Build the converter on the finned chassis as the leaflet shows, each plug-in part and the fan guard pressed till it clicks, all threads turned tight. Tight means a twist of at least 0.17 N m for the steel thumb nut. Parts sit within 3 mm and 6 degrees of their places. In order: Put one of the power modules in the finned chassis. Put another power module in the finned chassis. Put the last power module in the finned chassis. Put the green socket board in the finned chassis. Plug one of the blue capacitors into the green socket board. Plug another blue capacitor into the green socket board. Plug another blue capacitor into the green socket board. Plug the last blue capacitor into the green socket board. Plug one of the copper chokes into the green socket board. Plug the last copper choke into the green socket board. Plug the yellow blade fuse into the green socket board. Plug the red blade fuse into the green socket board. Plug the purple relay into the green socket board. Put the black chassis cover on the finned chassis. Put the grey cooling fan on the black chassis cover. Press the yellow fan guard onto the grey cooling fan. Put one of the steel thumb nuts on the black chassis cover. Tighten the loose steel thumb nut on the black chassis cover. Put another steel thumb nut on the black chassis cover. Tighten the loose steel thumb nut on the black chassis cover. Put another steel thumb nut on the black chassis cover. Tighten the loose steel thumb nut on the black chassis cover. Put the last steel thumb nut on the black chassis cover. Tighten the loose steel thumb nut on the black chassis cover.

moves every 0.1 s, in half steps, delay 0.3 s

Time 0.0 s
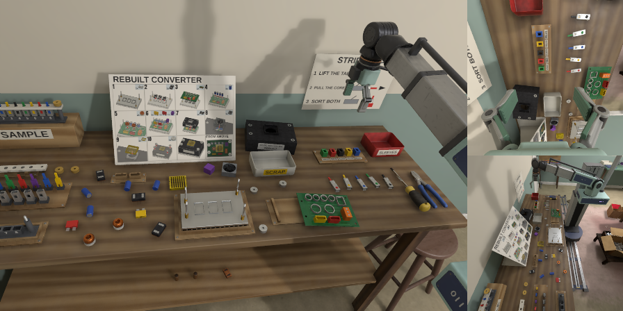C539 R614624477500600500514500401096e621573454

hold
B504500500
B515500500
B531500499
B545500499
B555500499
B560500499
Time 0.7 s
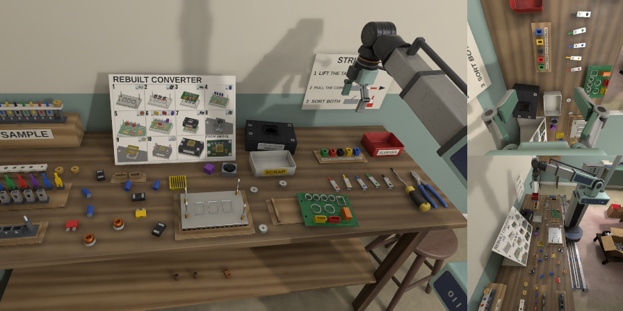C539 R613624477500600500514500401096e619573453

B561500499
B557500499
B549500500
B537500500
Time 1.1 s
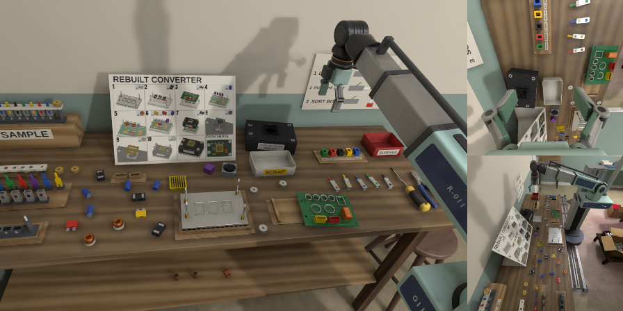C539 R591624474500600500514500401096e598573450

B523500500
hold
hold
hold
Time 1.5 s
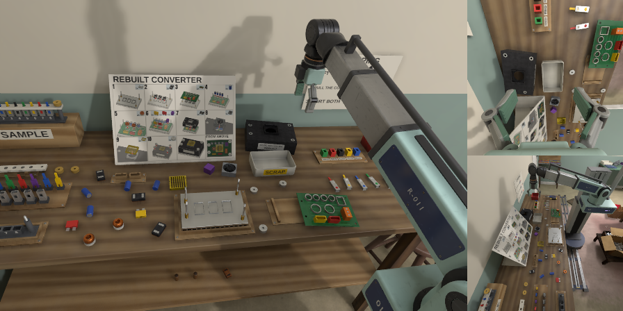C539 R570624471500600500513500401096e577573448

hold
hold
hold
R473508492500498500500
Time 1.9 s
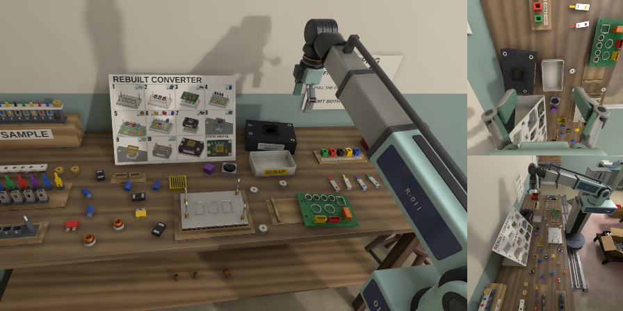C539 R569624471500600500513500401096e575573447

R442516486500494500500
R406526480500490500500
R379534475500488500495
R365540472500488500500
R358542470500488500490
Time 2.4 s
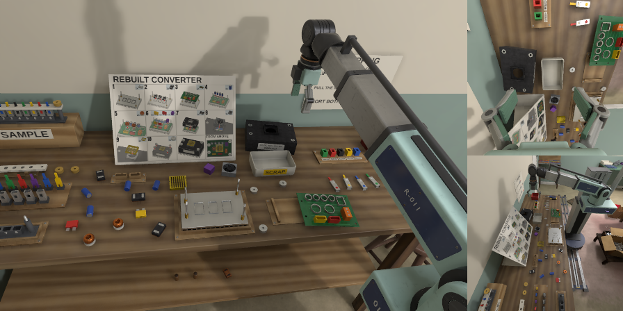C539 R566625470500600500514500401096e572574447

R355544470500488500500
R354542468500488500496
R352544470501490501500
R352544470500490503496
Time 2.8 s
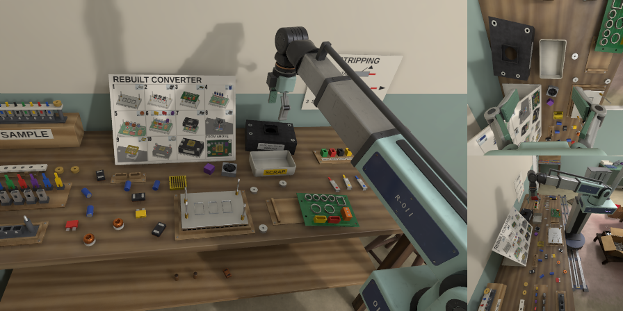C539 R546630466501600500521500402086e555579443

R354542468500490503500
R354544468499490501495
R354544468500490500500
R352544470500490500496
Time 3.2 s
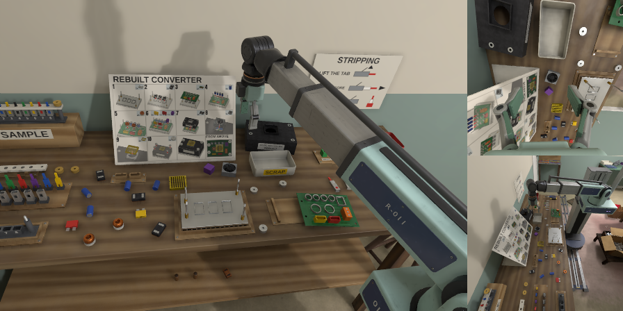C539 R526636462501600500526500403079e535584440

R352544470500492500500
R354542468499492501496
R354542468499494501500
R354542468500494503495
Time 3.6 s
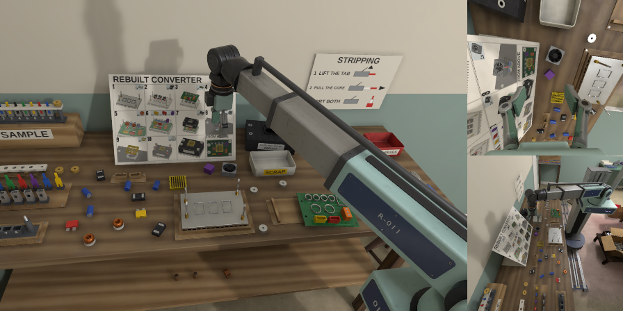C539 R500644457501600500532500405068e515590437

R352544470501494501500
R354544468501494501496
R354544468500494500500
R354544468
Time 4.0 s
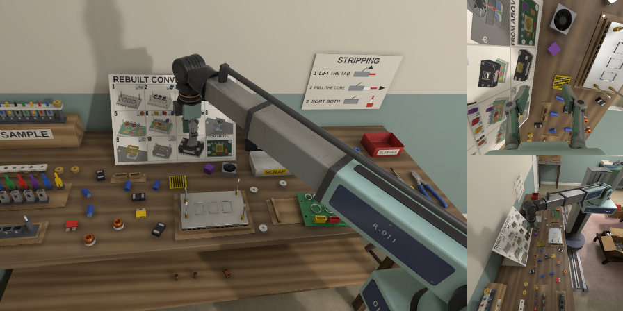C539 R477651452501600500535500406059e494596434

R352542470499496501500
R352542470
R352544470
R354544468500498500497
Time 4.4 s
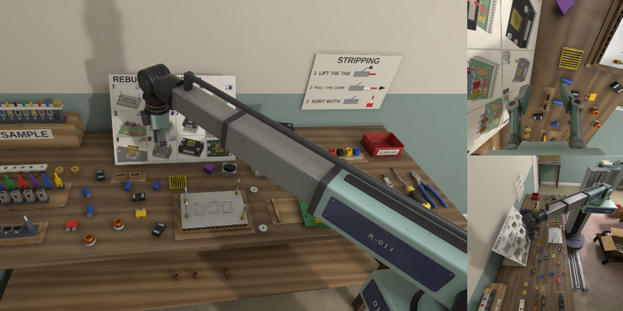C539 R457657448501600500538500407055e473602431

R355544470
R361542470501498501500
R385542475
R414540483
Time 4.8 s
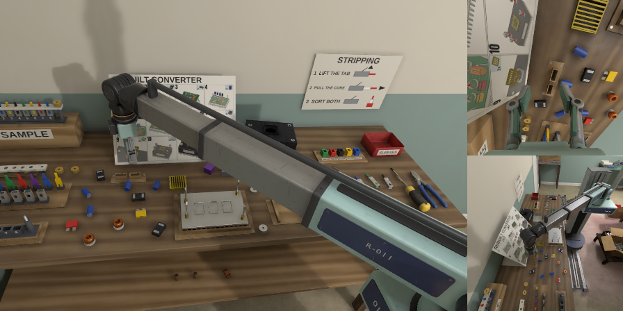C539 R431664443500600500539500408055e451608428

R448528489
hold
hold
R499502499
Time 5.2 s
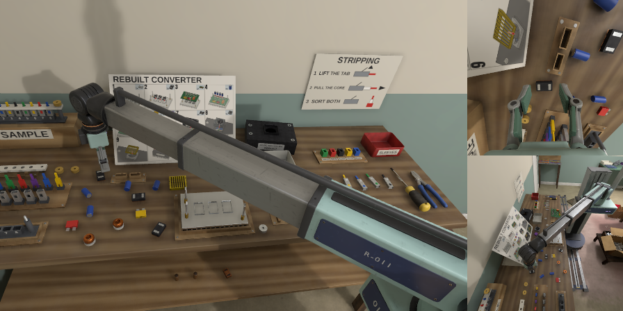C539 R412671439500600500540500408052e433614425

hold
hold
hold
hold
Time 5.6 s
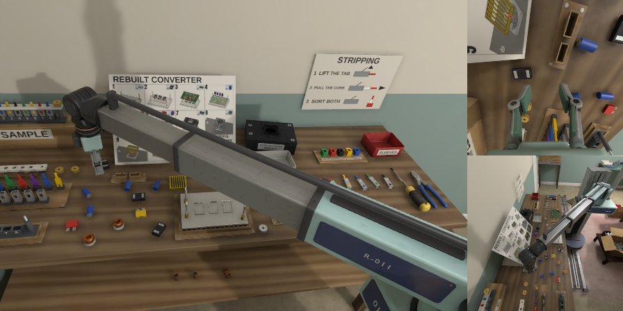C539 R409673438500600500540500408052e430615424

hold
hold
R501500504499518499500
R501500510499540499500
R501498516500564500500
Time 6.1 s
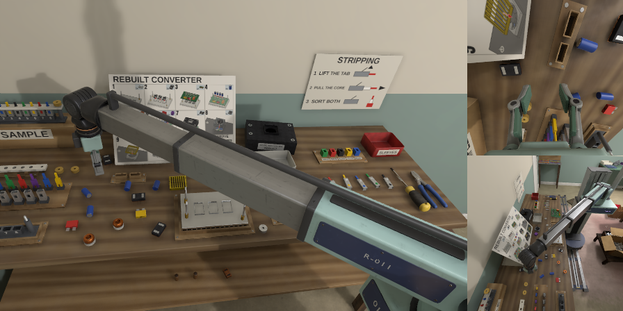C539 R409673438500600500540500408052e430615424

R500498517500580500500
R500498520500588500500
R500498520500592500500
R498498521500594500500
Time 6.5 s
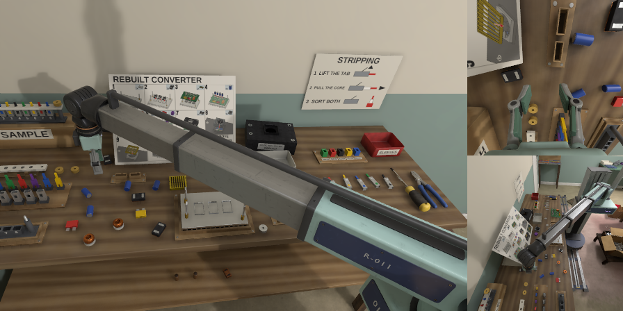C539 R409673439500600500520500402052e430615425

R500498520500596500500
R500498520500596500500
R500498520500594500500
R500498520500594500500
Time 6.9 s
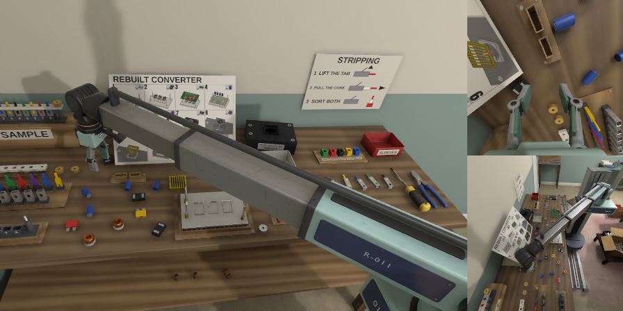C539 R409673442500600500477500403052e430615428

R500498520500594500500
R500498520500594500500
R500498520500594500500
R501498521500596500500
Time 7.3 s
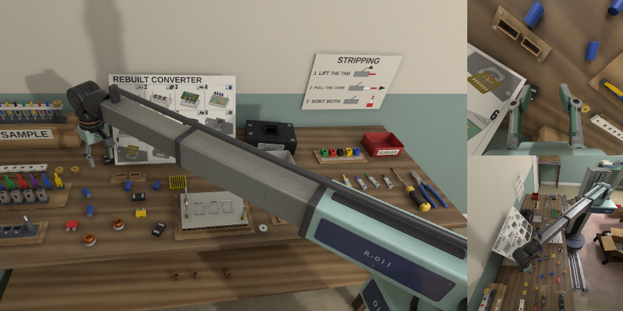C539 R409672445500600500432500427052e430615431

R501498521500596500500
R501498521501596501500
R498498521501594501500
R498498521501594501500
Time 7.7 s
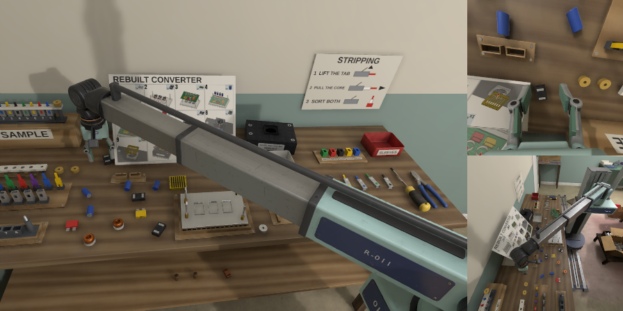C539 R409672448500600500405500469052e429615434

R498498521500594500500
R500498520499594501500
R500498520499594501500
R500498520500594500500
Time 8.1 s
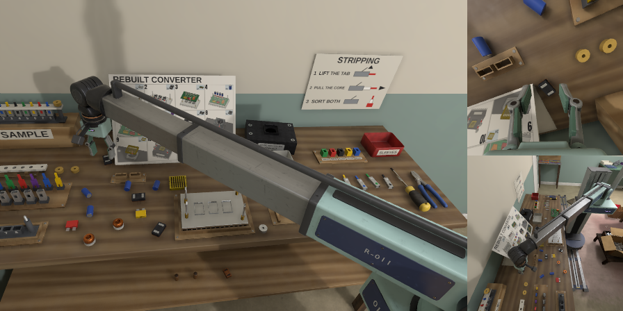C539 R409672452500600500404499526052e429614437

R500500520500592500500
R500506517500580500500
R500512514500564500500
R500512508500542500500
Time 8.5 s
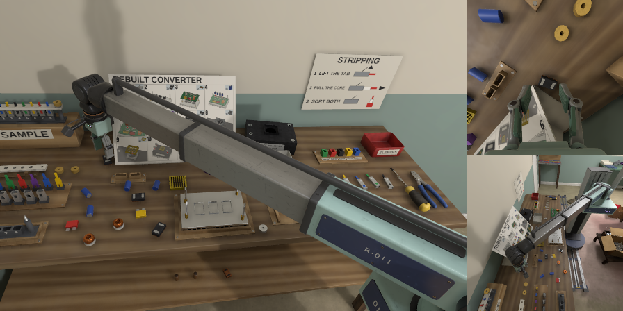C539 R409671455499600500429499570052e429614440

hold
R501504501
hold
hold
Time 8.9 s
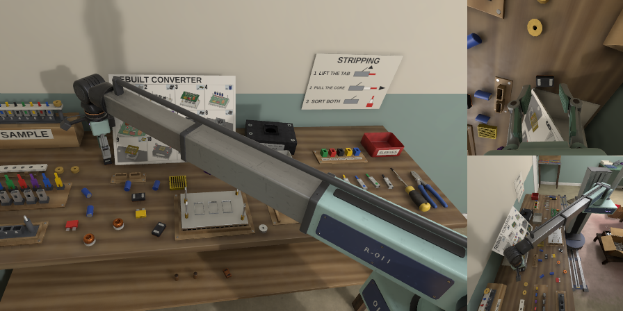C539 R409673457500600500456500590052e429615442

hold
R500520500
R500538500
R500552500499502499500
R500550500
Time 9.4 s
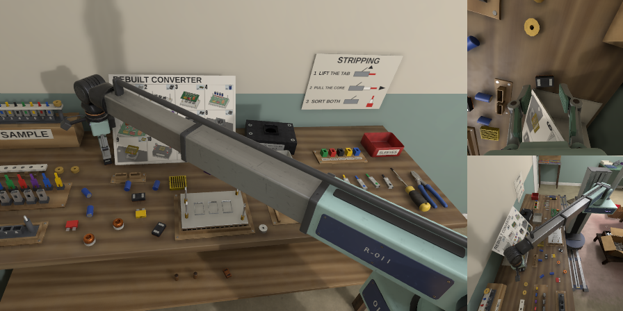C539 R409673457500600500458499591052e429616442

R500534500
hold
hold
hold
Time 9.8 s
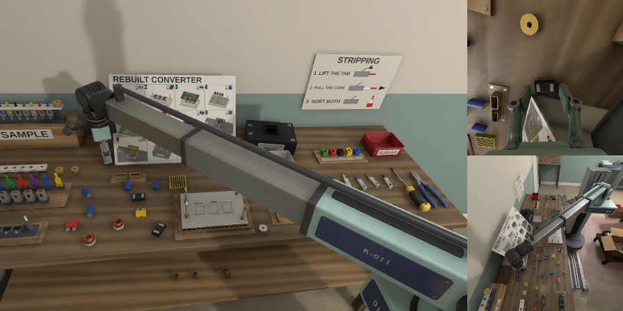C539 R409680457500600500458500591052e429621443

R501502499500500500460
R500502500500500500460
R499500499500500500460
R499500499500500500460
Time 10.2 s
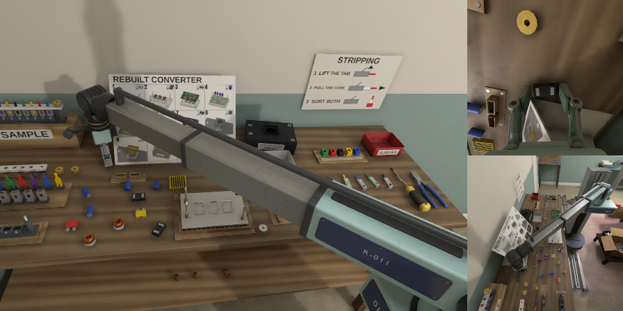C539 R409682457500600500458500591052e429623443

R500500500500500500490
R500500500500500500490
R500500500500500500490
hold
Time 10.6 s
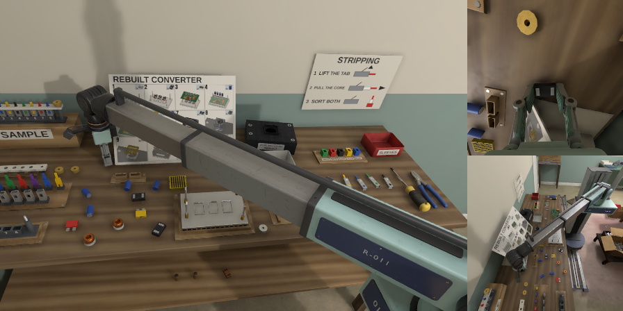C539 R409682457500600500459500591039e429623443

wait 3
R500472500
R500442500
R504400499
R510374493
R533370480500502500500
R562382460500506500500
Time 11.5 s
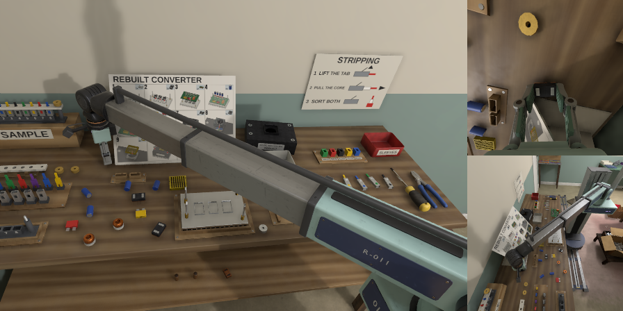C539 R409680457500600500459500591039e429621442

R592416440500510500500
R615448426500512500500
R626476418500512500500
R632488415500512500500
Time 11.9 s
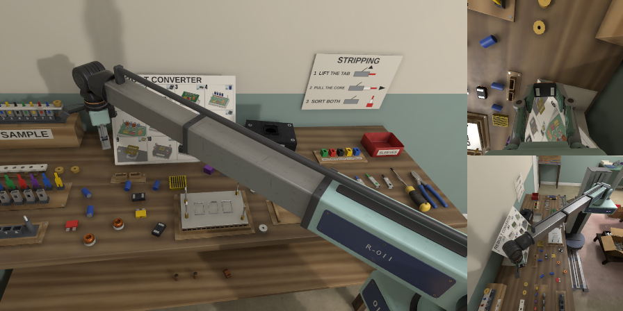C539 R412660455500600500459500591039e433604440

R633492414500514500500
R633494414499514499500
R633496414499514499500
R635496412499514499500
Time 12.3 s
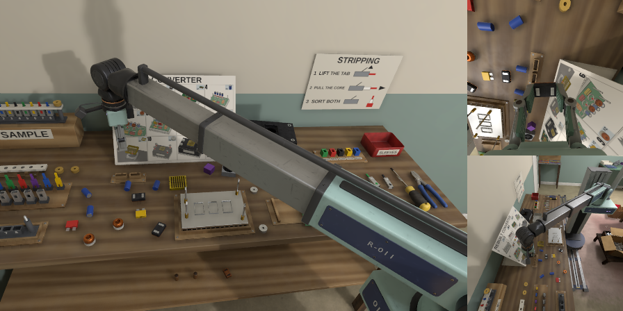C539 R431653443500600500465500594039e451598428

R634496411500514500500
R634494411500514500500
R632494412500514500500
R633496414499514499500
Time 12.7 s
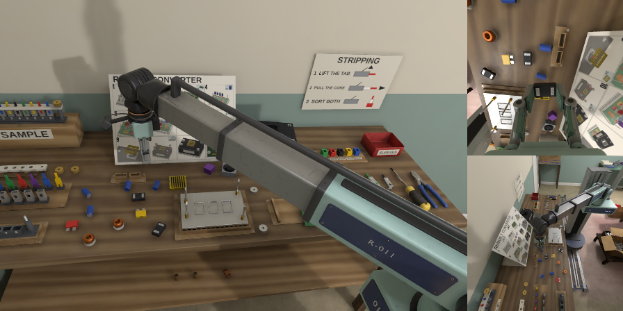C539 R452653429500600500472500596039e472597414

R632504415499514499500
R626518418500512497500
R599556436501510499500
R567594455
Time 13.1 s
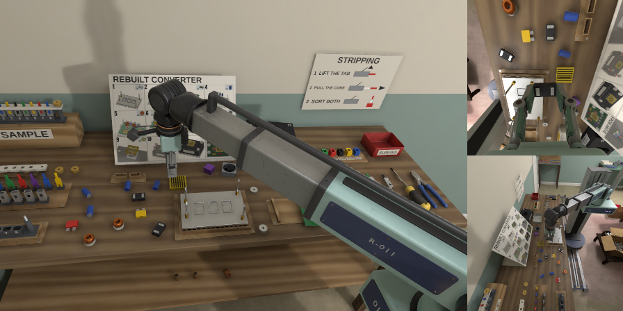C539 R473652416499600500480500598039e493597400

R536606477500504500500
R516596490
R506562497
hold
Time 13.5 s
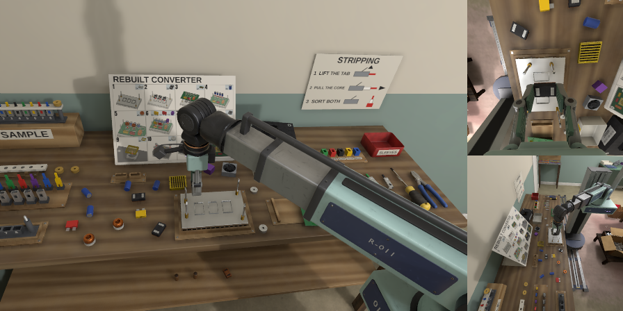C539 R489658404500600501486499599039e509603389

hold
hold
hold
R500508497
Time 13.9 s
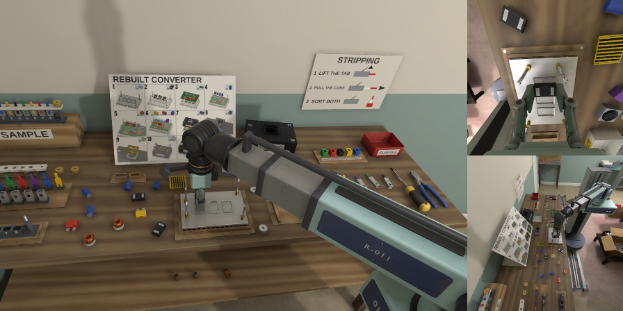C539 R491671403500600500486500599039e511613388

R502514496499500499500
R500520497
R500520497
R500518500
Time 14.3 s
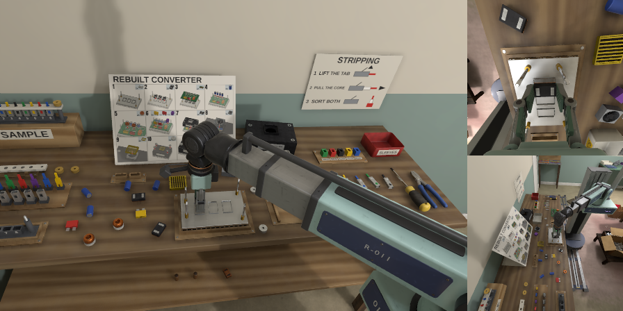C539 R491671403500600500486500599039e511613388

R500514500
R500510500
hold
hold
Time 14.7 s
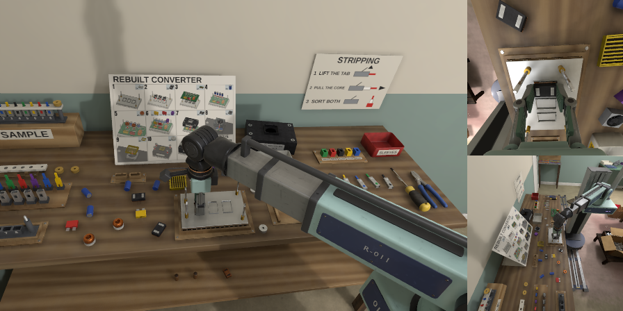C539 R491674403501600500487500599039e511616387

R500502500
R500502500500498500510
R500500500500498500506
hold
R500500500500500500500
R500496500
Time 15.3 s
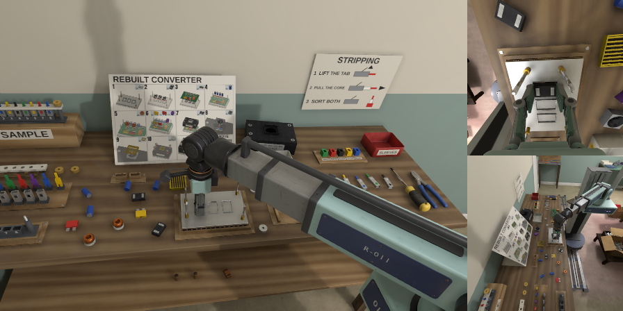C539 R491675403500600500486500599039e511617387

R500474500
R497446497500498500500
R489410494500490500500
R479386487500478500500
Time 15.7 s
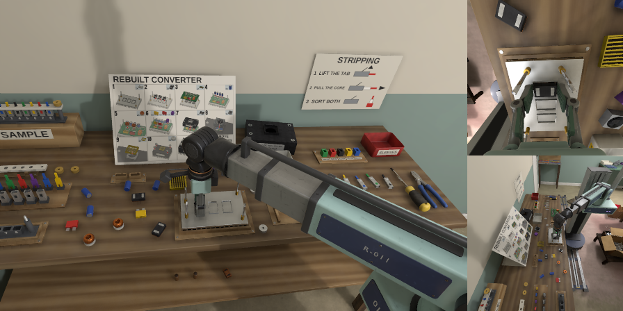C539 R491675403500600500486500599045e511617387

R461392477500458500497
R444414465500440500494
R429452455500424500500
R419488450500414500497
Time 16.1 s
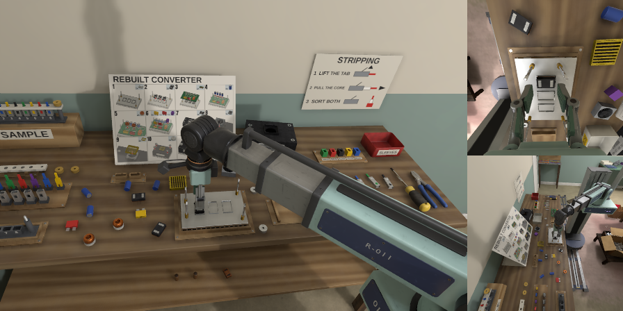C539 R490664402500600500482500598045e510607387

R413518447500408500500
R413542447500408500500
R420566452500418500500
R433584459500432500500
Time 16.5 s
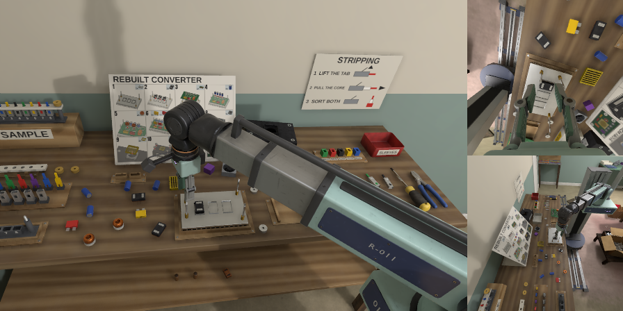C539 R482653397500600500454500589036e501599382

R454590472500452500500
R473582484499472501500
R489556491
hold
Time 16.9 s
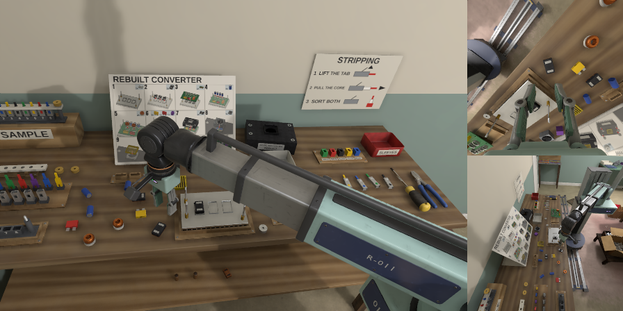C539 R468662388500600501416500554036e489606376

R499512499500498500500
R500504500
hold
hold
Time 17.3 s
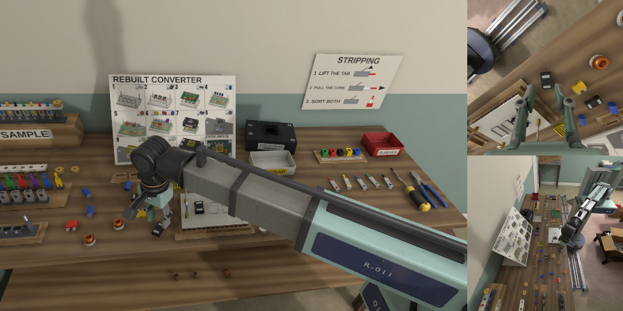C539 R465672386500600500410500543036e487614374

R500518503500496500500
R498536504500492500500
R498548504499490501500
R497548503
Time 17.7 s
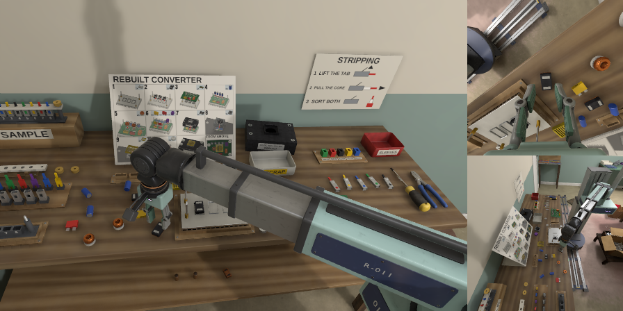C539 R465673386500600500410500543036e486615374

R499536501
R500520500500498500500
hold
hold
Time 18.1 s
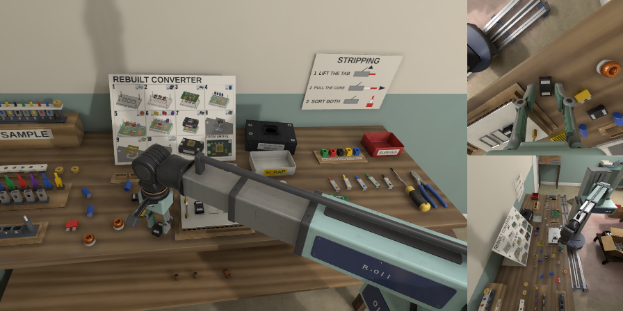C539 R464680387500600500408500539036e486620375

hold
R500500500500500500464
hold
hold
hold
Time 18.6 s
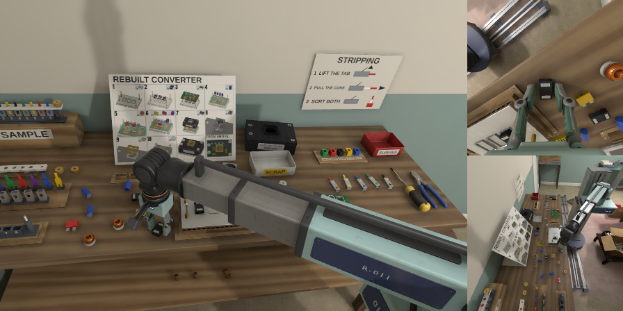C539 R464681387500600500407500538036e486622375

hold
hold
hold
hold
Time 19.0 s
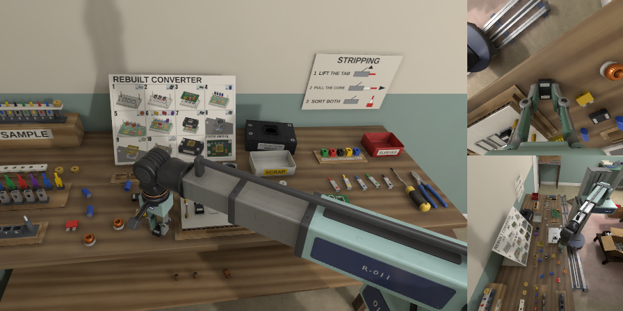C539 R464681387500600500408500538023e486622375

R500474500
R501442501
R507402504500496500500
R517374509500492500500
R539364518500484500500
R562372527500474500500
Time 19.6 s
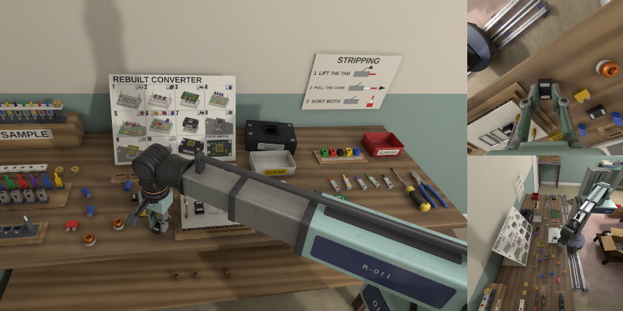C539 R464677387500600500407500538023e486620375

R592406542500462500500
R615446553500454500500
R633490561499448499500
R634522562500446497500
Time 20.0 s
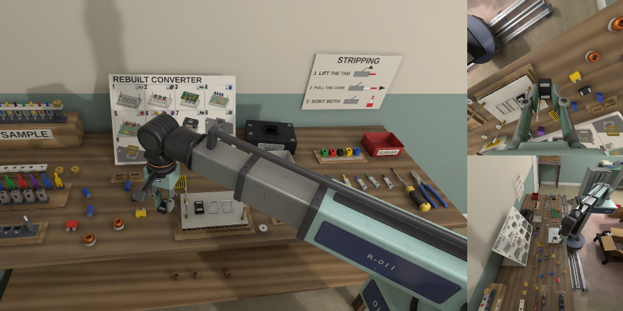C539 R470656390499600500404499529023e491603377

R623558556501452499500
R604584548501460499500
R571592531500472500500
R542584518
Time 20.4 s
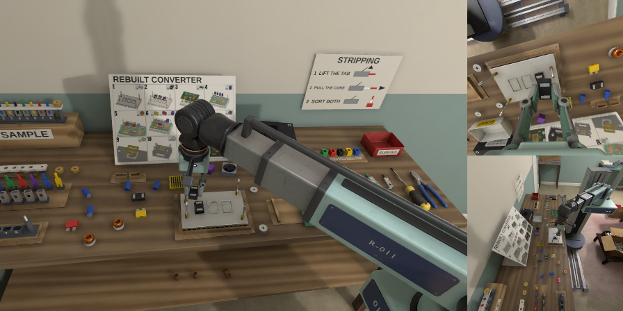C539 R490654399500600499400500502023e508598384

R518558507
hold
hold
hold
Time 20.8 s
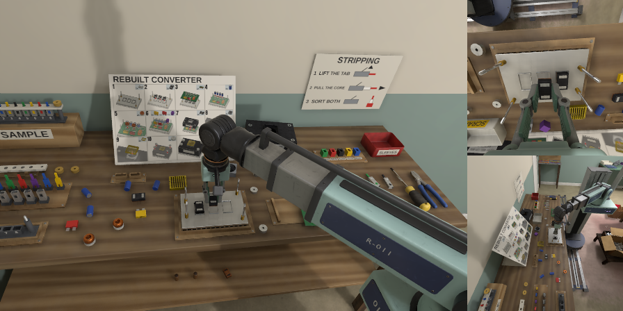C539 R501668404500600499401500487023e520609388

hold
R500508500501498499500
R500514500503498500500
R500520500
R500520500
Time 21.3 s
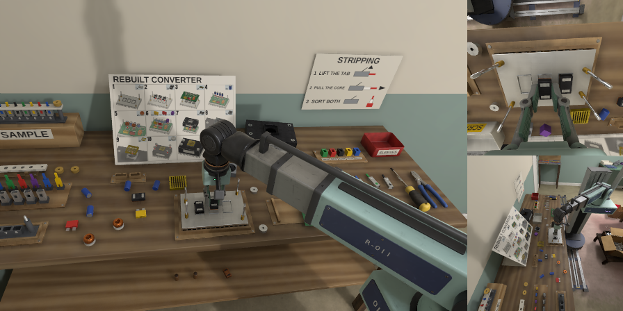C539 R502670404500600499401500487023e521613388

R500518500
R500514500
hold
hold
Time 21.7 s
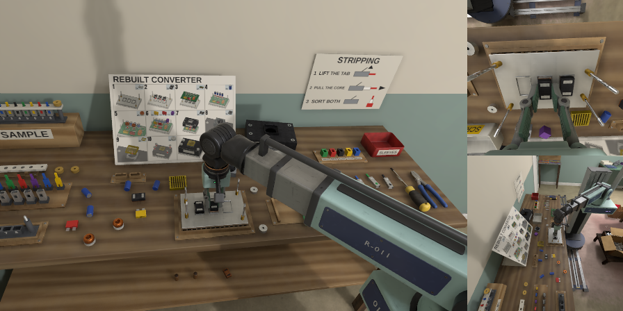C539 R502673404500600500401500486023e521615388

hold
hold
R500500500500498500510
R500500500500498500506
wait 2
